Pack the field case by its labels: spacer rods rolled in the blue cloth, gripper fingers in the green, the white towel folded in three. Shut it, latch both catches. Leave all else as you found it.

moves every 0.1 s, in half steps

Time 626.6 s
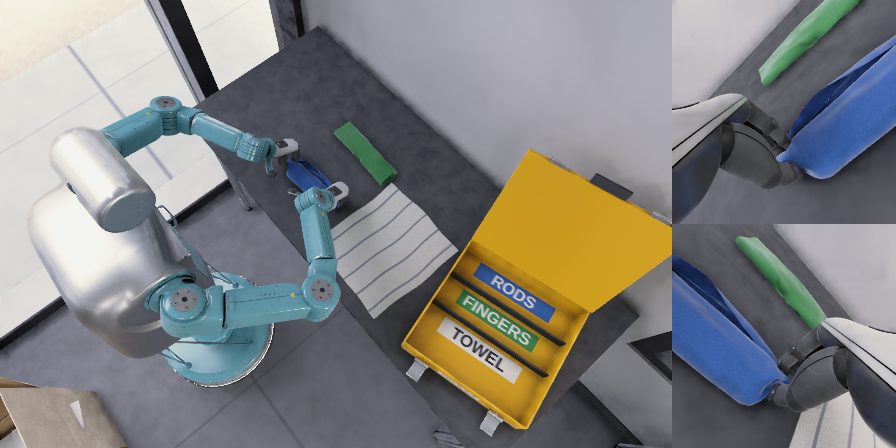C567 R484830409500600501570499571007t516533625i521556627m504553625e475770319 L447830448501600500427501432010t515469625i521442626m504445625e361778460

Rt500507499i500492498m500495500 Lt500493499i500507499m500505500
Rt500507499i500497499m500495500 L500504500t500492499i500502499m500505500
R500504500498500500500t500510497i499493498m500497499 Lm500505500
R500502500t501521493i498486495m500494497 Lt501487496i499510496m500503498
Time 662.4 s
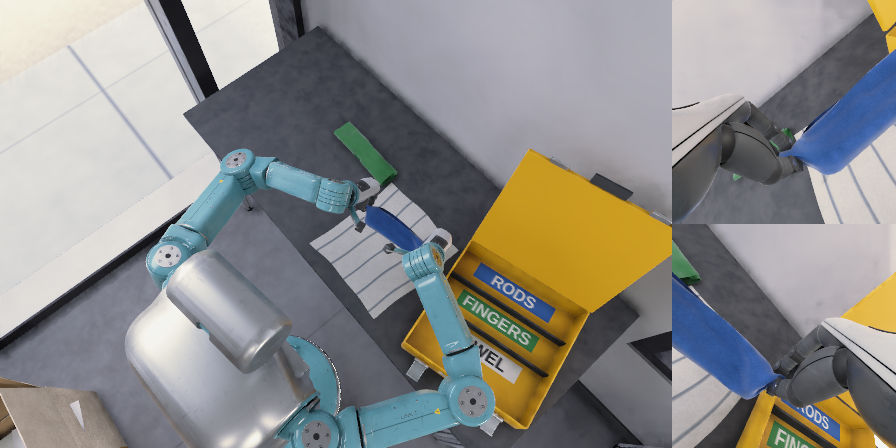C567 R547783350499600500564500577000t516539624i522552626m504544623e551748261 L506783386500600500432500426000t517464625i521448626m502453624e427758399

B500495501
B500495500
B501495500
B501494501
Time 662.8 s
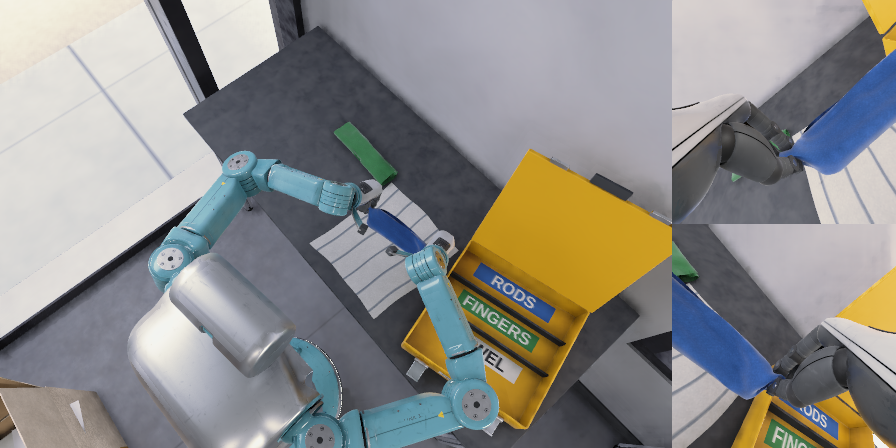C567 R548783349499600500564500577000t516539624i522552626m504544623e553748260 L508783384500600500432500426000t517464625i521448626m502453624e428758397

B501494501
B500495501
B500495501
B500495500
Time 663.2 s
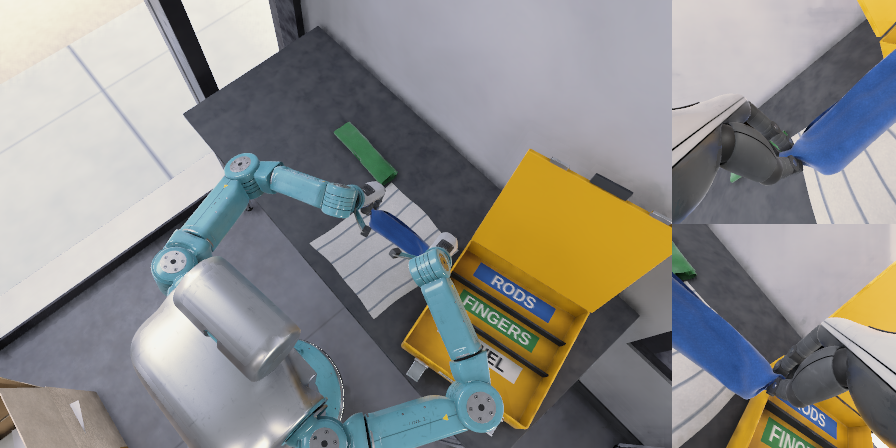C567 R550783348499600500564500577000t516539624i522552626m504544623e555748259 L509783383500600500433500426000t517464625i521448626m502453624e430758396

B501495500
B501495501
B500496501
B500496500
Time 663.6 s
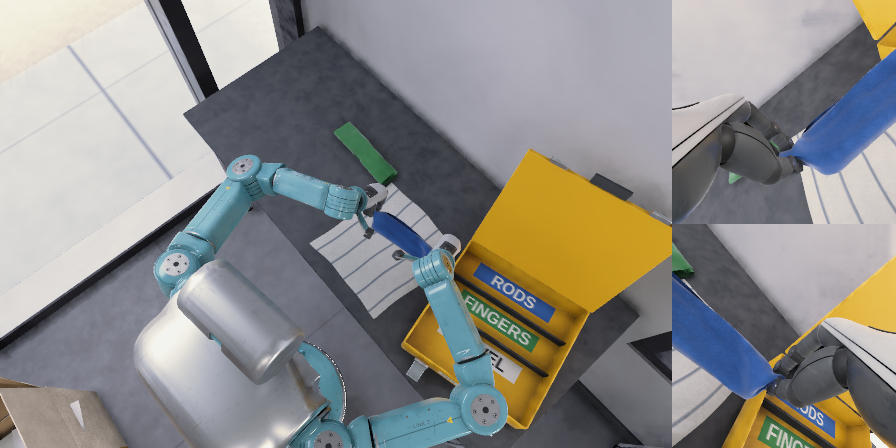C567 R552783346499600500564500577000t516539624i522552626m504544623e556748258 L511783382500600500433500426000t517464625i521448626m502453624e431758394

B500496500
B500496501
B501496501
B501497500
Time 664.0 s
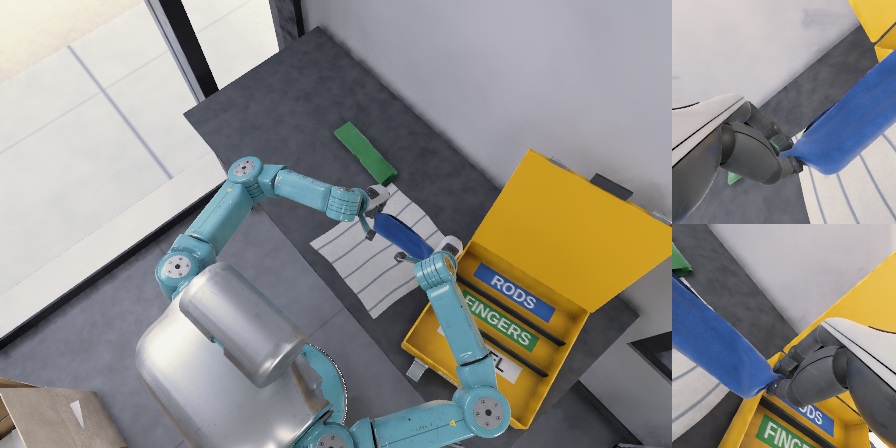C567 R553783345499600500563500577000t516539624i522552626m504544623e558748257 L512783381500600500433500426000t517464625i521448626m502453624e432758393

B500497500
hold
B500498500
hold
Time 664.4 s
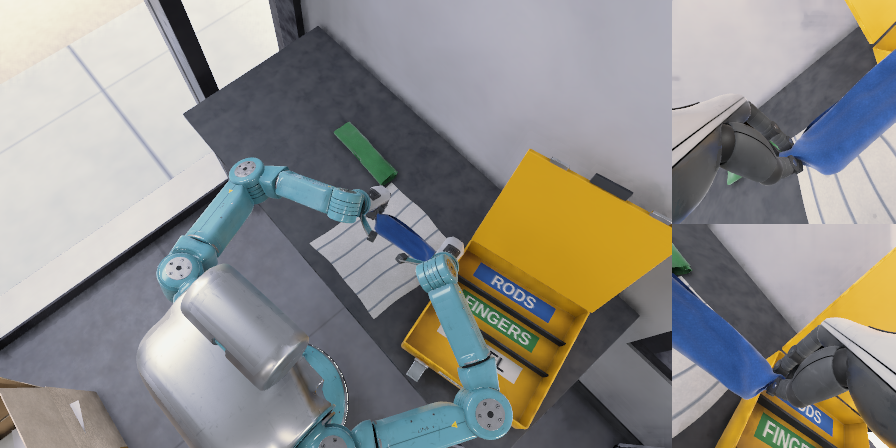C567 R553783345499600500563500577000t516539624i522552626m504544623e558748256 L513783380500600500433500426000t517464625i521448626m502453624e433758392

B500498500
hold
hold
B500499501
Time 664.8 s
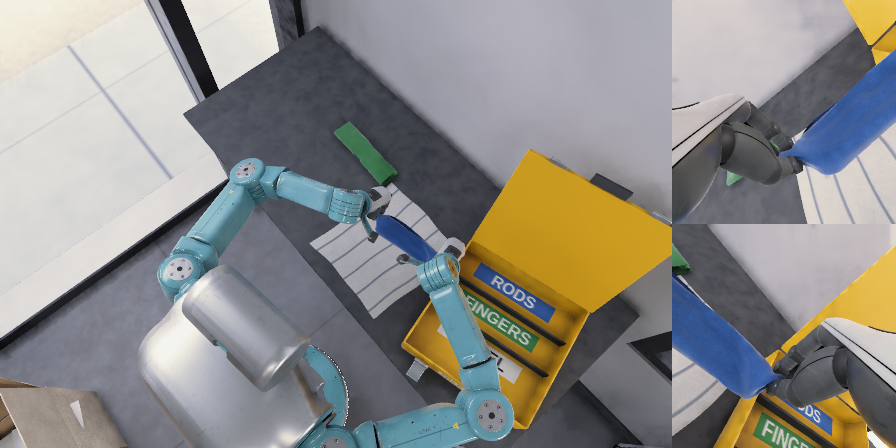C567 R554783344499600500563500577000t516539624i522552626m504544623e559748255 L513783379500600500433500426000t517464625i521448626m502453624e433758392

B501496501
B501493501
B501494500
hold
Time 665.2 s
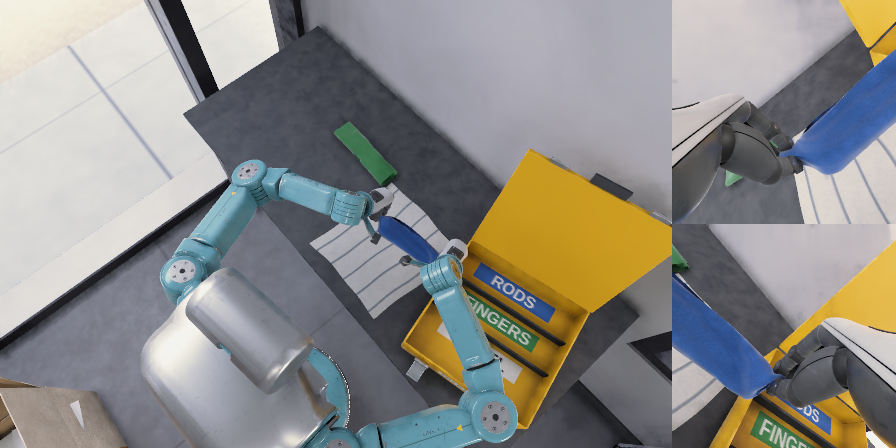C567 R556783343499600500563500577000t516539624i522552626m504544623e560748254 L515783378500600500433500426000t517464625i521448626m502453624e435758391

hold
hold
hold
hold
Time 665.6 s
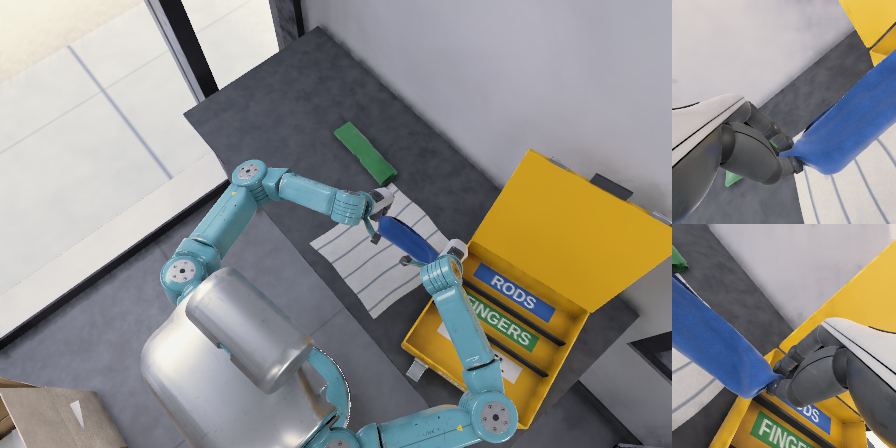C567 R556783343499600500563500577000t516539624i522552626m504544623e560748254 L515783378500600500433500426000t517464625i521448626m502453624e435758391

hold
hold
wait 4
B500499500
B500498500
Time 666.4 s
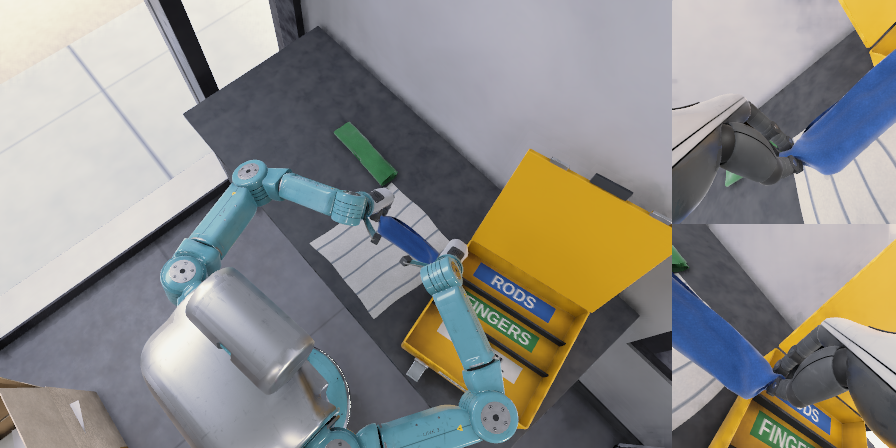C567 R556783343499600500563500577000t516539624i522552626m504544623e561748254 L515783378500600500433500426000t517464625i521448626m502453624e435758390

B500498500
B500498500
B500497501
B501497501
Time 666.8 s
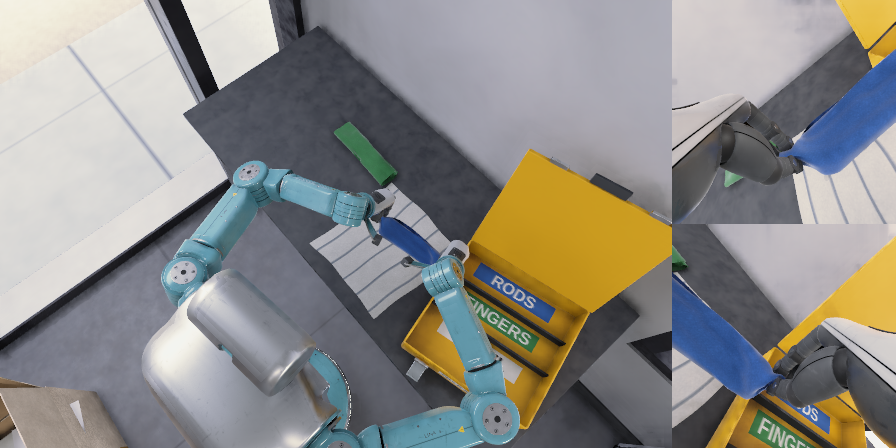C567 R556783343499600500563500577000t516539624i522552626m504544623e561748254 L515783378500600500433500426000t517464625i521448626m502453624e436758390

B501497500
B500496500
B500496500
B500496501
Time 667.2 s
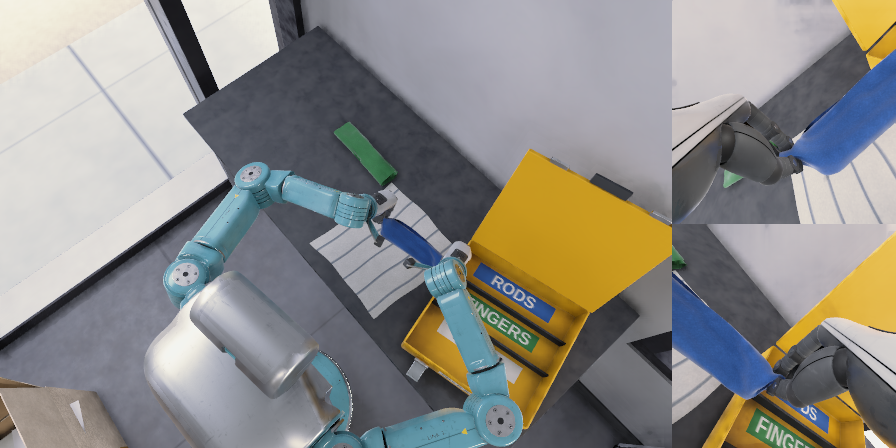C567 R557783342499600500563500578000t516539624i522552626m504544623e563748253 L516783377500600500433500426000t517464625i521448626m502453624e437758389

B501496501
B501495501
B500495500
B500495500
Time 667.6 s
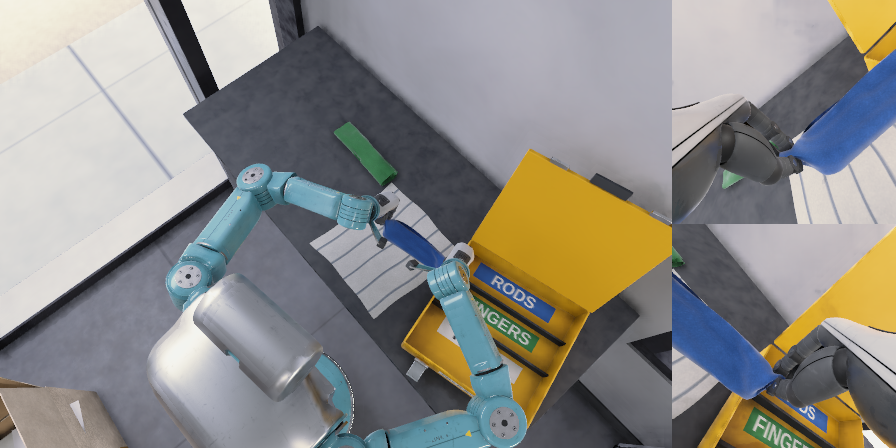C567 R559783341499600500563500578000t516539624i522552626m504544623e564748252 L518783375500600500433500425000t517464625i521448626m502453624e438758387

B500495500
B501495501
B501495501
B501495501
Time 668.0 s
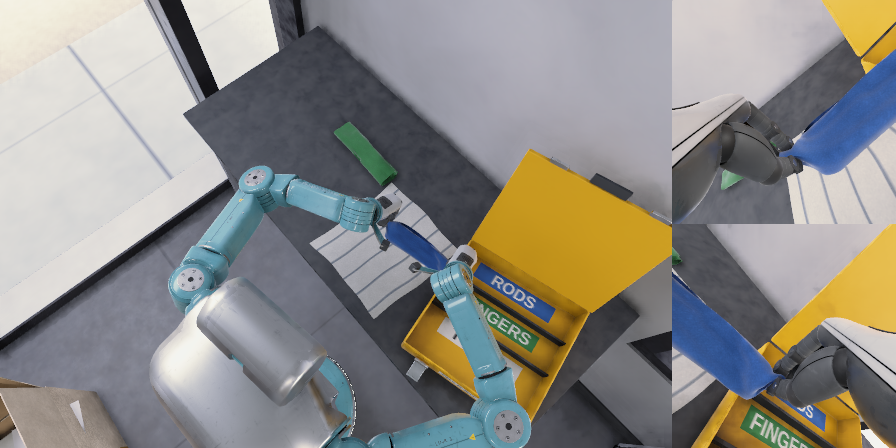C567 R561783339499600500563500578000t516539624i522552626m504544623e566748250 L519783374500600500434500425000t517464625i521448626m502453624e440758386

B500495500
B500495500
B500495501
B501495501
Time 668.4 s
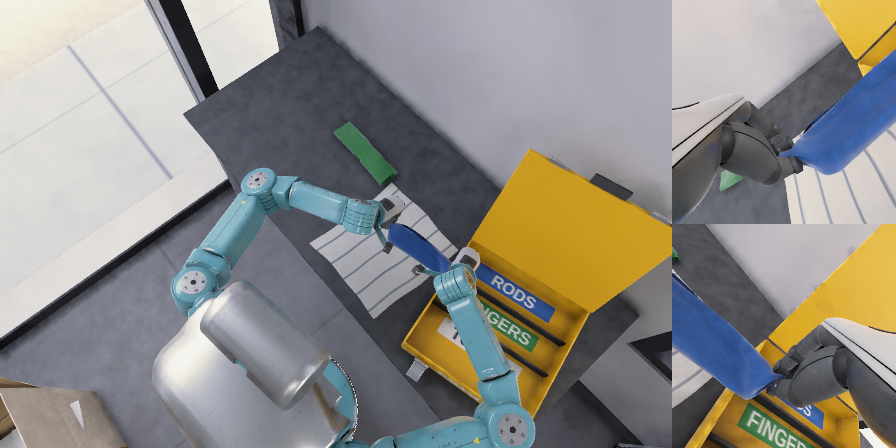C567 R562783338499600500563500578000t516539624i522552626m504544623e568748249 L521783373500600500434500425000t517464625i521448626m502453624e441758384

B501495501
B500495500
B500495500
B500495500
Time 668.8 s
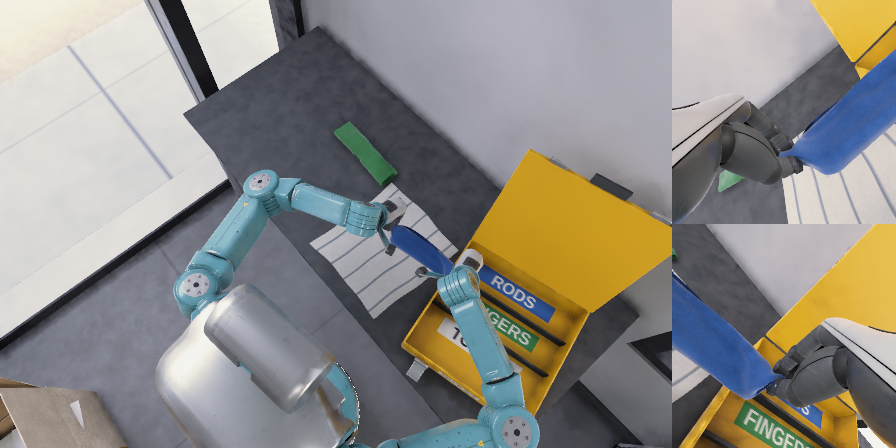C567 R564783337499600500563500578000t516539624i522552626m504544623e569748248 L522783371500600500434500425000t517464625i521448626m502453624e443758383

B501496501
B501496501
B500497500
B500497500
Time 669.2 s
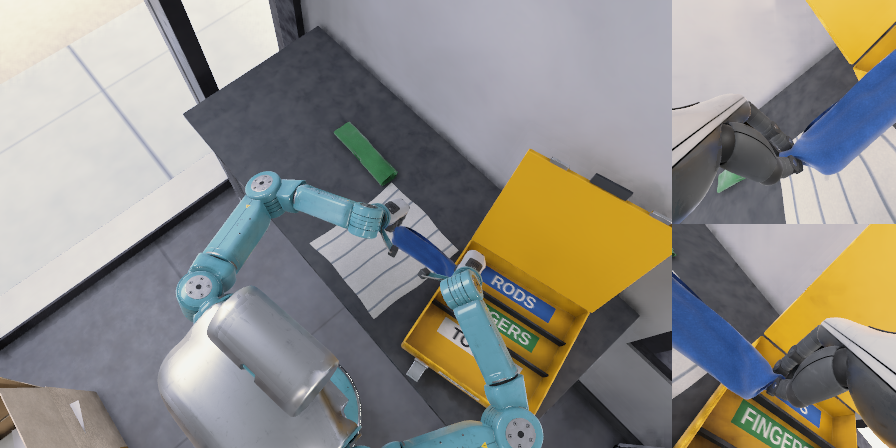C567 R565783336499600500563500578000t516539624i522552626m504544623e571748247 L524783370500600500434500425000t517464625i521448626m502453624e444758382

B500497500
B500497501
B500498501
B501498500
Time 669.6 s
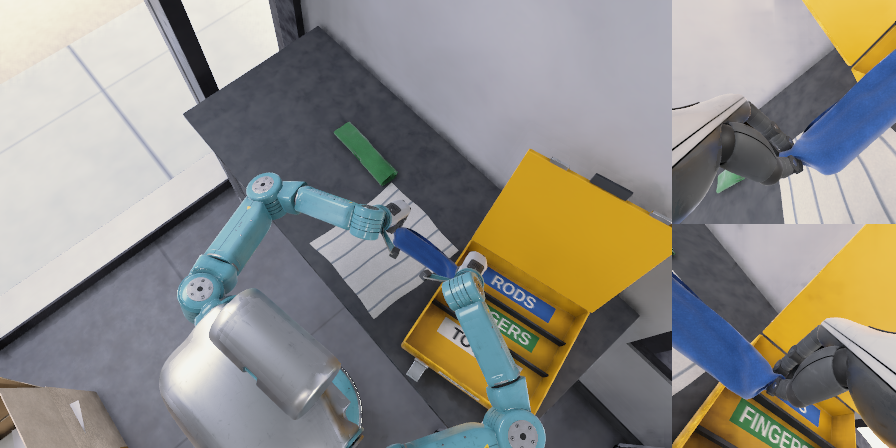C567 R566783335499600500562500578000t516539624i522552626m504544623e572748246 L524783370500600500434500425000t517464625i521448626m502453624e445758381

hold
B500499500
hold
hold
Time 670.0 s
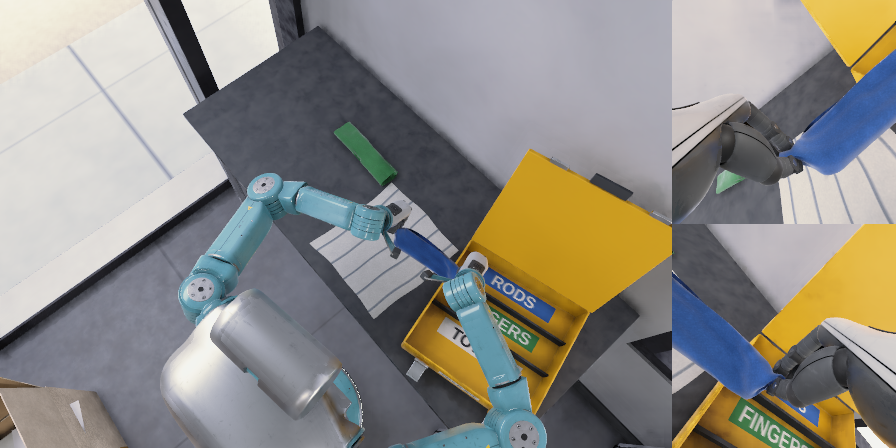C567 R566783335499600500562500578000t516539624i522552626m504544623e572748246 L525783369500600500434500425000t517464625i521448626m502453624e445758381

hold
B500499500
hold
B500498500
